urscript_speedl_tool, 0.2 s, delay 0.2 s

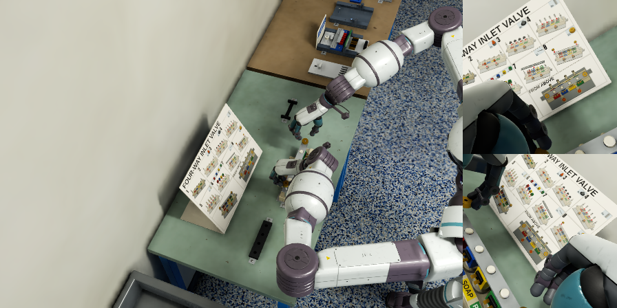R 187 1630 1238, -4 100 1, -99 -4 -13, 34, tips 21 30 153, 34 85 154, 9 85 154. L 96 1636 1015, -4 100 2, 95 5 -32, 15, tips 21 -40 153, 33 -73 154, 9 -77 154. Base. Camera 1772, -6 82 58, 100 7 0

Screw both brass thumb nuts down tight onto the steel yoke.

speedl(in_tool([0.022, 0.005, 0.046, 0.02, -0.04, 0.00]), a=5) # right
rq_move(183) # right
set_thumb([0.000, 0.000, 0.000]) # right
set_index([0.000, 0.000, 0.000]) # right
set_middle([0.000, 0.000, 0.000]) # right
speedl(in_tool([-0.001, 0.006, 0.016, 0.02, -0.02, 0.00]), a=5) # left
rq_move(254) # left
set_thumb([0.000, 0.000, 0.000]) # left
set_index([0.000, 0.000, 0.000]) # left
set_middle([0.000, 0.000, 0.000]) # left
set_base([0.000, 0.000, 0.00])
